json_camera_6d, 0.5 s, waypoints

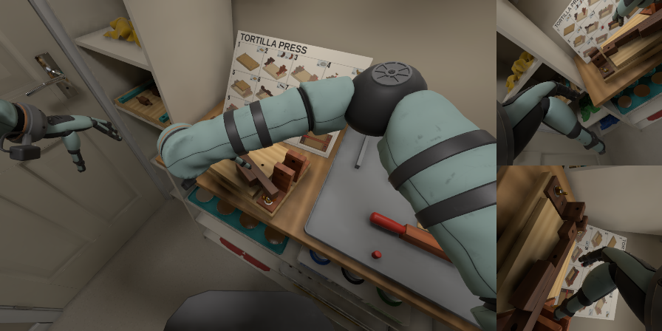R -13 -37 500, 68 30 66, -25 -76 60, 81, tips 12 -11 103, 20 89 104, 5 90 105. L -331 -32 440, 0 60 80, -37 74 -56, 81, tips 13 10 103, 20 -88 105, 5 -90 105. Base. Camera 507, 0 -61 -79
{"right": {"position": [-0.013, -0.037, 0.500], "rotation": [-0.687, 0.575, 0.444, -0.246, -0.759, 0.603], "gripper": 0.081, "thumb": [0.012, -0.011, 0.103], "index": [0.020, 0.089, 0.104], "middle": [0.005, 0.090, 0.105]}, "left": {"position": [-0.331, -0.032, 0.440], "rotation": [0.930, 0.290, -0.225, -0.367, 0.742, -0.560], "gripper": 0.081, "thumb": [0.013, 0.010, 0.103], "index": [0.020, -0.088, 0.105], "middle": [0.005, -0.090, 0.105]}, "base": [0.000, 0.000, 0.000]}

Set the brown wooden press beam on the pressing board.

{"right": {"position": [-0.009, -0.002, 0.502], "rotation": [-0.403, 0.757, 0.515, -0.541, -0.651, 0.533], "gripper": 0.081, "thumb": [0.012, -0.010, 0.104], "index": [0.020, 0.089, 0.104], "middle": [0.005, 0.090, 0.105]}, "left": {"position": [-0.331, -0.032, 0.440], "rotation": [0.930, 0.290, -0.224, -0.367, 0.742, -0.561], "gripper": 0.081, "thumb": [0.013, 0.010, 0.104], "index": [0.019, -0.089, 0.104], "middle": [0.005, -0.089, 0.105]}, "base": [0.000, 0.000, 0.000]}
